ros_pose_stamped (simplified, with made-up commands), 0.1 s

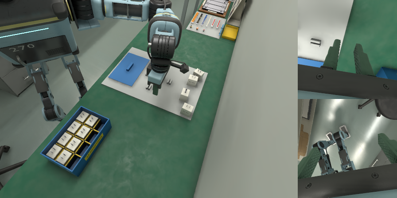R 280 -298 258, 0 0 -100, -26 -97 0, 110. L 527 402 131, 1 0 -100, 66 -75 0, 27. Base. Camera 908 152 682, -51 29 -81, 43 90 5
right_pose: {position: {x: 0.2796, y: -0.2985, z: 0.2576}, orientation: {x: -0.992, y: 0.130, z: -0.002, w: 0.001}}
right_gripper: {position: 0.1100}
left_pose: {position: {x: 0.5271, y: 0.4016, z: 0.1311}, orientation: {x: 0.935, y: 0.355, z: 0.003, w: 0.001}}
left_gripper: {position: 0.0272}
base: {forward: 0.0000, left: 0.0000, turn_left: 0.000}

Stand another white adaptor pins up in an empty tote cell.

right_pose: {position: {x: 0.2797, y: -0.2985, z: 0.2575}, orientation: {x: -0.992, y: 0.130, z: -0.002, w: 0.001}}
left_pose: {position: {x: 0.5300, y: 0.4531, z: 0.1292}, orientation: {x: 0.933, y: 0.359, z: 0.003, w: 0.001}}
